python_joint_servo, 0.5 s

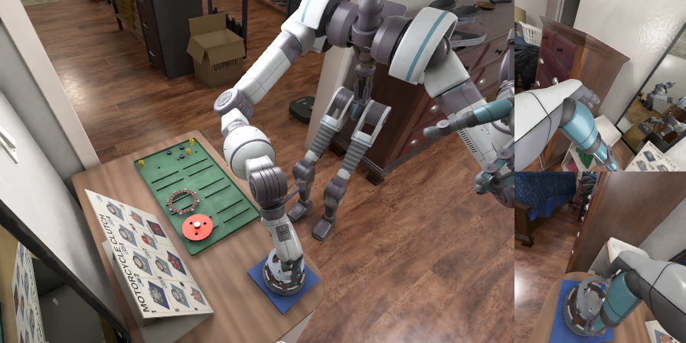R joints 84 10 -63 80 57 -64 3, 763 212 114, -6 4 -100, 55 83 0, 70, tips 21 -3 154, 21 119 156, 9 55 81. L joints 47 56 24 138 52 -91 94, 598 409 557, 67 -50 -54, -64 -76 -9, 119, tips 21 13 152, 30 -130 154, 6 -130 154. Torso joints 448. Base. Camera 1135 362 899, -54 -41 -73, -64 76 5
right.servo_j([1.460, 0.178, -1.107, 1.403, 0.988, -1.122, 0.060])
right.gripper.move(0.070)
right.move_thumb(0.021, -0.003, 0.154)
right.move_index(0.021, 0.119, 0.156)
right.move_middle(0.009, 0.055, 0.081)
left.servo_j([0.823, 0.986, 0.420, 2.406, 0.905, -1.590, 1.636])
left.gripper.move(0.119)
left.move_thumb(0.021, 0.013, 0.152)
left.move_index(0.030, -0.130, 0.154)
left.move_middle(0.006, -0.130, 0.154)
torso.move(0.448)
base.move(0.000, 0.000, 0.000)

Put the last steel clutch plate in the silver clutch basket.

right.servo_j([1.445, 0.170, -1.113, 1.389, 0.970, -1.099, 0.056])
right.gripper.move(0.055)
right.move_thumb(0.022, 0.002, 0.154)
right.move_index(0.021, 0.115, 0.157)
left.servo_j([0.822, 0.984, 0.422, 2.406, 0.906, -1.589, 1.635])
